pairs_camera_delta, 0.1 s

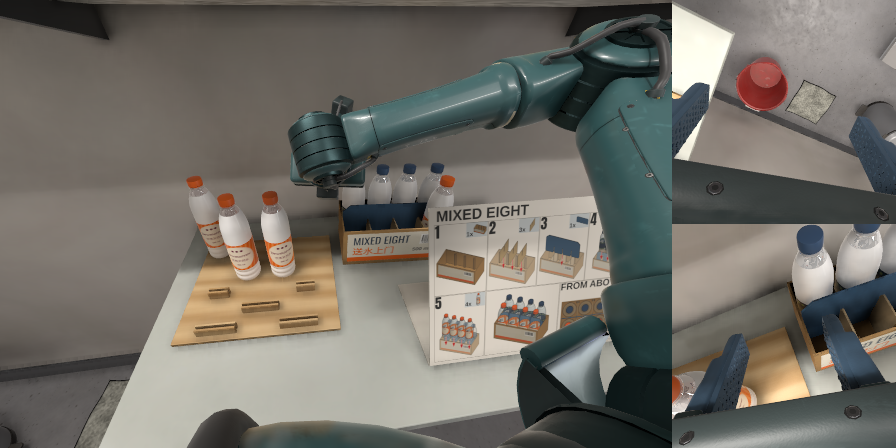R -6 -84 490, 6 0 100, 100 4 -6, 58. L -457 147 113, 0 78 63, -93 23 -28, 110. Base. Head -21 39. Camera 515, 0 -78 -63

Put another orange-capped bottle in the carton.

R: position x=-54 y=+7 z=-12 rotation rx=+0.5 ry=-1.5 rz=-0.5 | L: position x=+0 y=+0 z=+0 rotation rx=+0.0 ry=+0.1 rz=-0.1 | base forward=+0 left=+0 turn_left=+0.0
